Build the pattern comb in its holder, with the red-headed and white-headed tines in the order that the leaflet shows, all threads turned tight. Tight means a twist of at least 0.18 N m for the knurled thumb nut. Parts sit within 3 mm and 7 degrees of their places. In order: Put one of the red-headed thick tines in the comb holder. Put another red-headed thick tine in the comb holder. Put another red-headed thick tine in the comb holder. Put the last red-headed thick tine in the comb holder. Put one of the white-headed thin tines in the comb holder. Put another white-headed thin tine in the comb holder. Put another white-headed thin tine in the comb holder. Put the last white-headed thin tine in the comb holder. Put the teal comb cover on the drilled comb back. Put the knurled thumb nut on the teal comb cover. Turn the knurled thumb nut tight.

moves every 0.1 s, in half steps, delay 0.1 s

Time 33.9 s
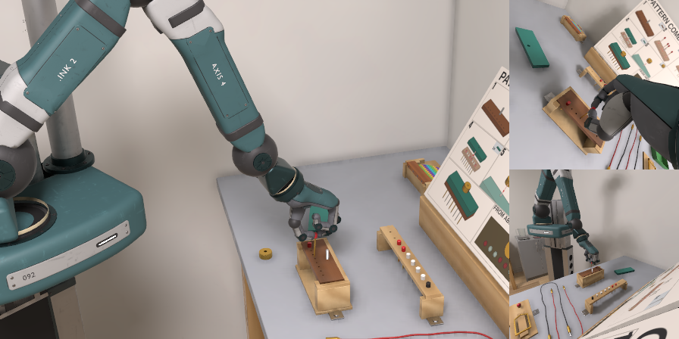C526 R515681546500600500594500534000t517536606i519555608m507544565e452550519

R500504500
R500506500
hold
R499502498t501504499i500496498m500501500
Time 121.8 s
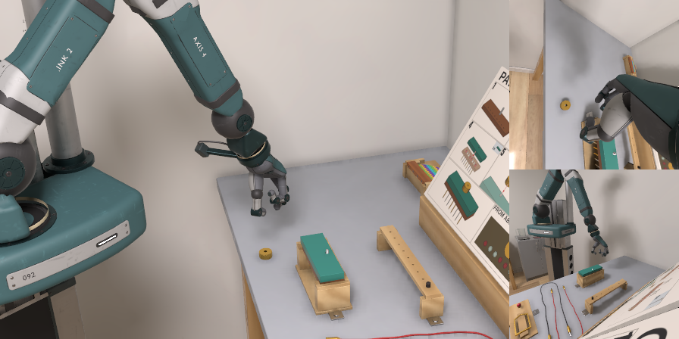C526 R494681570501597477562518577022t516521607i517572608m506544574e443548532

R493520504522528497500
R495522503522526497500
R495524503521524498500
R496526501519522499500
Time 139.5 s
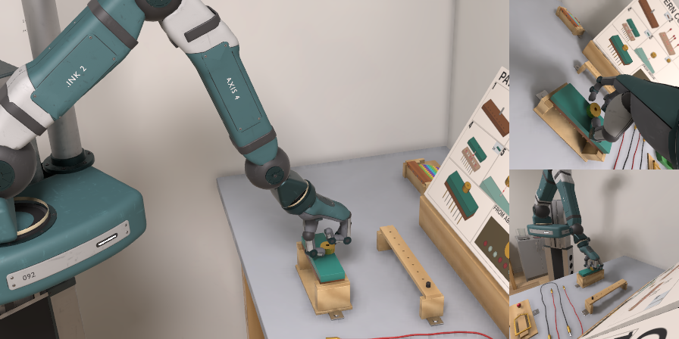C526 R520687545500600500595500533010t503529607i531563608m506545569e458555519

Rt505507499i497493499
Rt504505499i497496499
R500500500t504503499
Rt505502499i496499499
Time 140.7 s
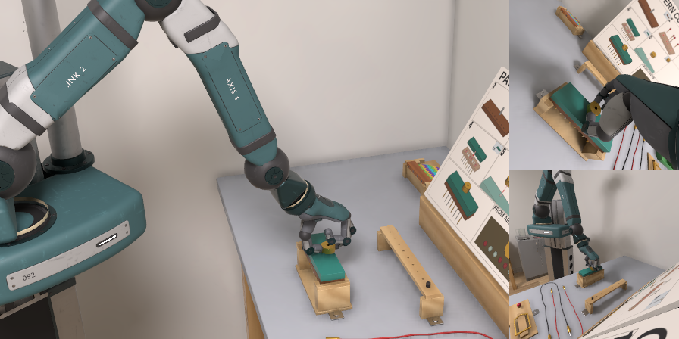C526 R520687545500600500595500533012t519528607i517566608m506545569e458555519

Rt501496500
Rt497498500i503503500
Rt491500500i509500500
Rt486502500i513497500
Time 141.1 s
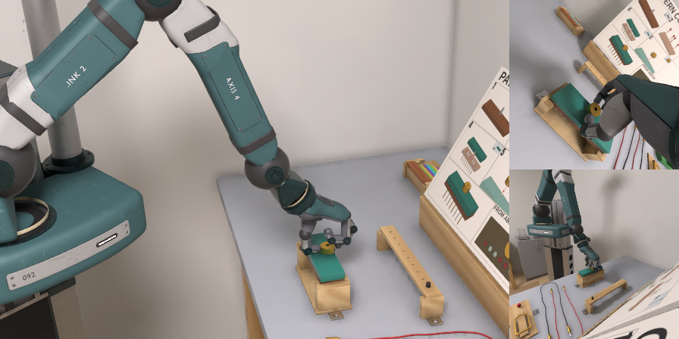C526 R520687545500600500595500533016t516526607i521569608m506545569e458555519

Rt487503500i511495500
Rt493504499i505495499
Rt499506500i499494499
Rt504507499i497493498
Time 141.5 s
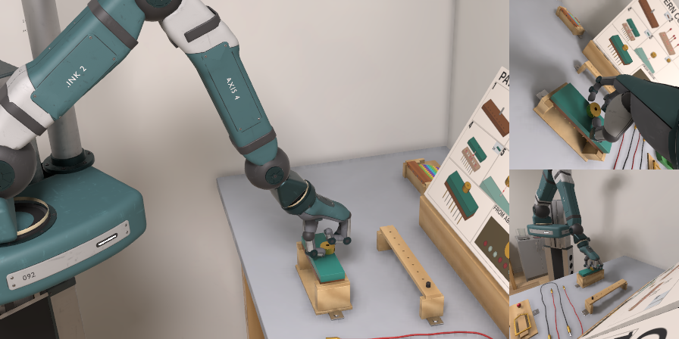C526 R520687545500600500595500533009t504530606i531562608m506545569e458555519

Rt505505500i497494499
Ri497497499
Rt505502499i497498499
Rt506502499i496499499
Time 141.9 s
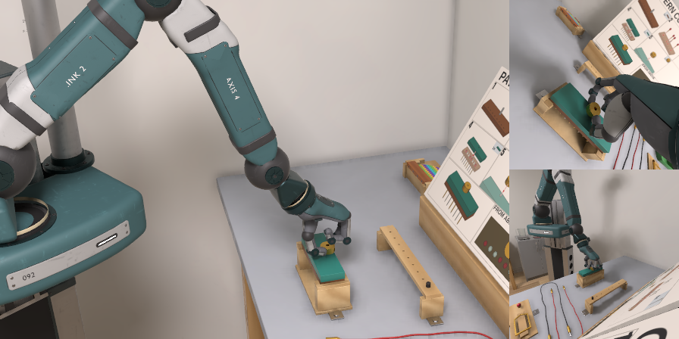C526 R520687545500600500595500533006t506532607i528560608m506545569e458555519

Rt507501498i494499498
Rt508501498i493499498
Rt509501498i494497498
Rt508502498i495496498
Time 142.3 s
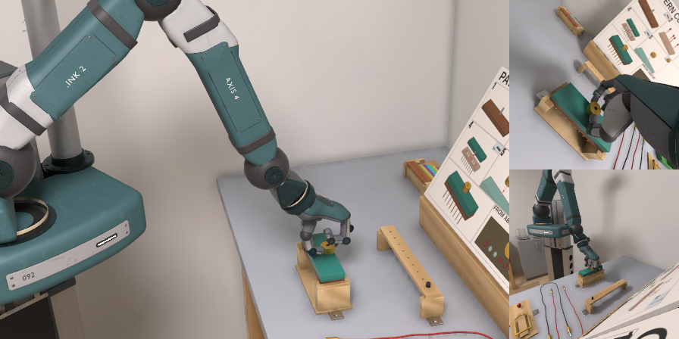C526 R520687545500600500595500533009t513531607i521565608m506545569e457555519

Rt507502498
Rt504498499i498499499
Rt503498499i499502500
Rt502497500i499504500
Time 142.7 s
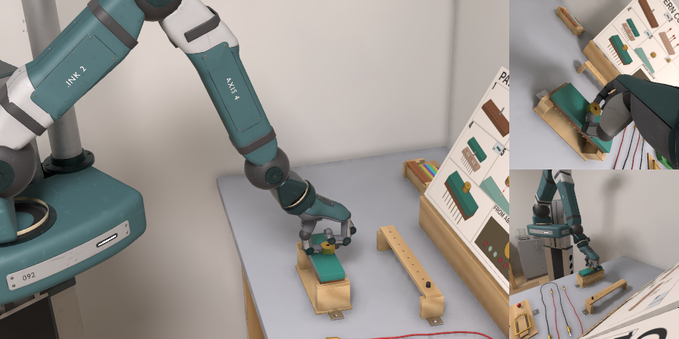C526 R520687545500600500595500533013t519528607i518565608m506545569e458555519

Rt499497500i501504500
Rt493499500i506501500
Rt487501500i511498500
Rt486503500i512495500
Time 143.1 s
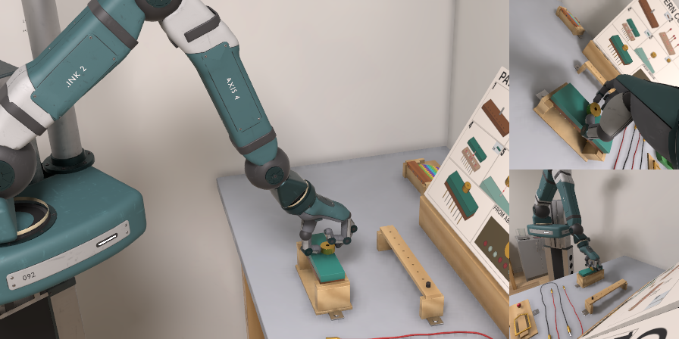C526 R520687545500600500595500533016t512526607i524568608m506545569e458555519

Rt491504500i508495500
Rt498505499i502494499
Rt503507499i498494498
Rt504507499i496494498
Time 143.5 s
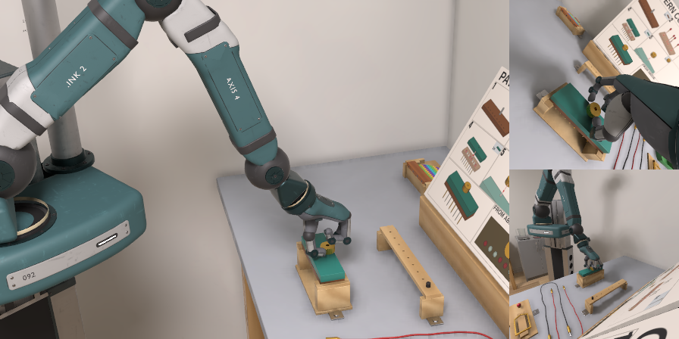C526 R520687545500600500595500533007t505531607i530561607m506545569e458555519

R500500500t504504499i497496499
Rt504503499i497498499
Rt505502499i496498499
Rt507502499i495499499
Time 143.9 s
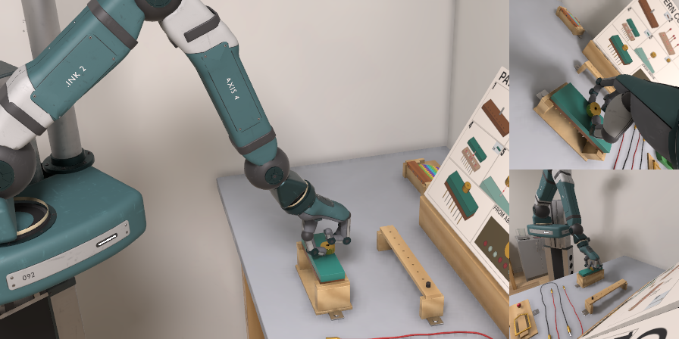C526 R520687545500600500595500533006t507532607i528561608m506545569e458555519

Rt508501499i494498499
Rt509501498i494497498
Rt508501498i494496498
Rt507502498
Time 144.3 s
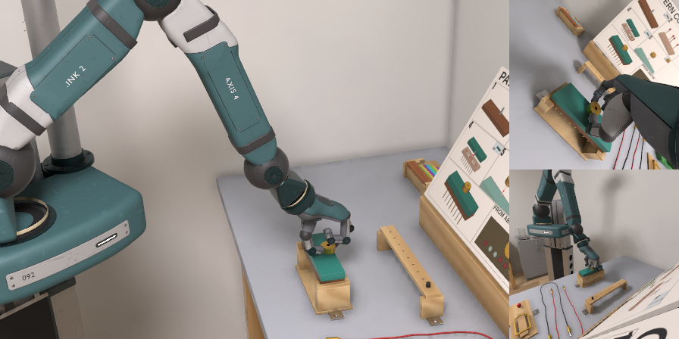C526 R520687545500600500595500533010t515530608i521565609m506545569e458555519

Rt506502498i498495498
Rt503498499i498500499
Rt503497499i499504499
Rt501497500
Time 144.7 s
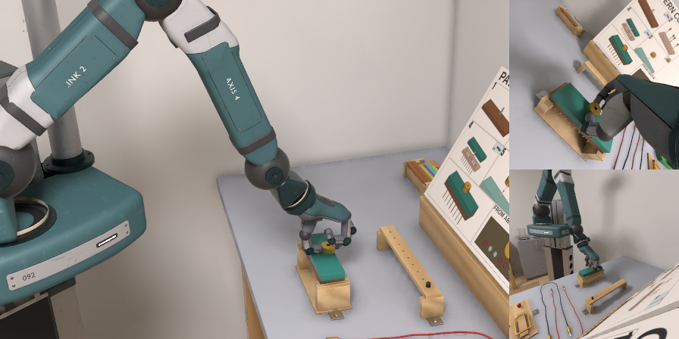C526 R520687545500600500595500533013t519527607i517566608m506545569e458555519

Rt495498500i504502500
Rt489500500i510499500
Rt485502500i513496500
Rt488504500i509495500
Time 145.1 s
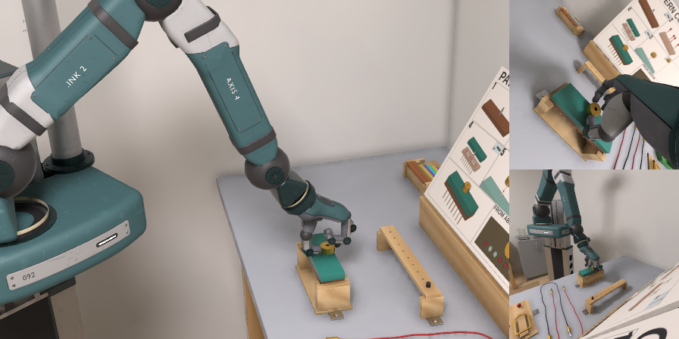C526 R520687545500600500595500533015t509526607i527567608m506545569e458555519

Rt495505500i504495500
Rt501506499i499494499
Rt504507499i497493498
Rt505505500i497495499
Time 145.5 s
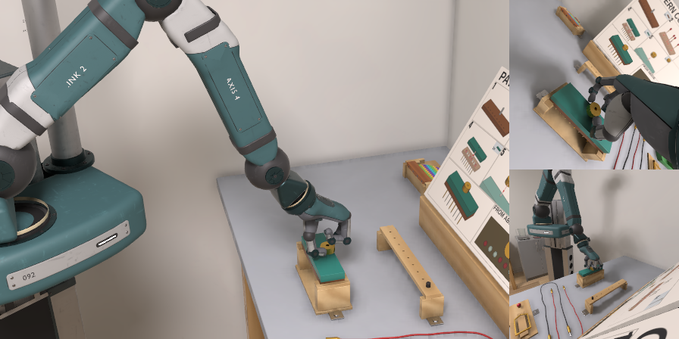C526 R520687545500600500595500533005t505532606i529560607m506545569e458555519

Rt504503499i497497499
Rt505502499i496498499
Rt506501499i495499499
Rt508501499i495499499
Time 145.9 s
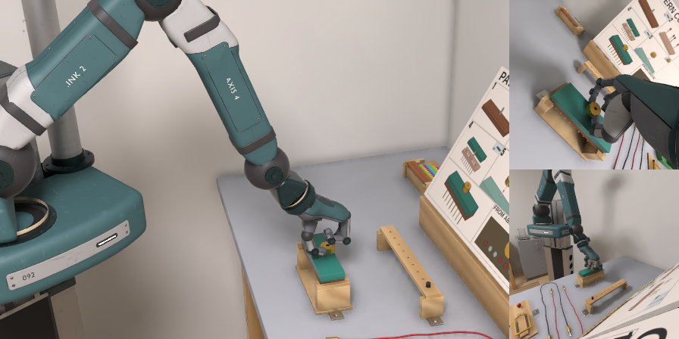C526 R520687545500600500595500533006t507532607i527562608m506545569e458555519

Rt509501498i494498498
Rt509501498i494497498
Rt508501498i494496498
Rt507502498
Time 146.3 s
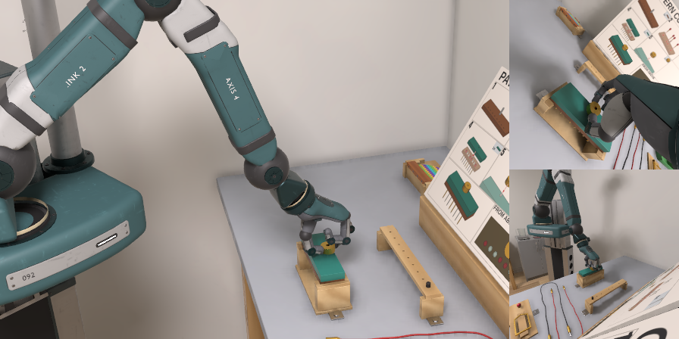C526 R520687545500600500595500533010t516529608i518565608m506545569e458555519

Rt504498499i499500499
Rt503497499i500503500
Rt501497499i499504499
Rt498498500i502503500
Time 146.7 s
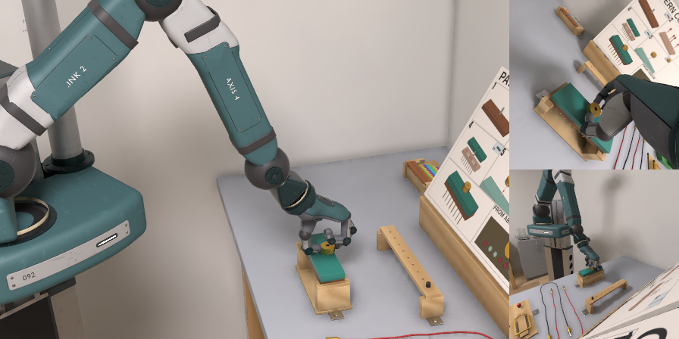C526 R520687545500600500595500533015t520526607i517567608m506545569e458555519

Rt491500500i507501500
Rt486502500i512497500
Rt486503500i511495500
Rt492504500i506495500
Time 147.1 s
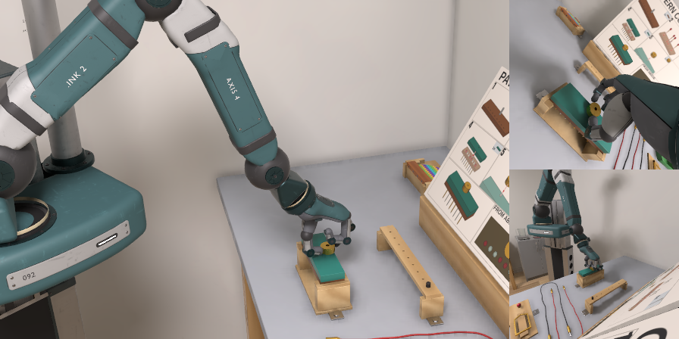C526 R520687545500600500595500533013t506527607i529566608m506545569e458555519

Rt499505500i501494500
Rt504507499i498493498
Rt505506499i497494498
Rt504504499i497497499
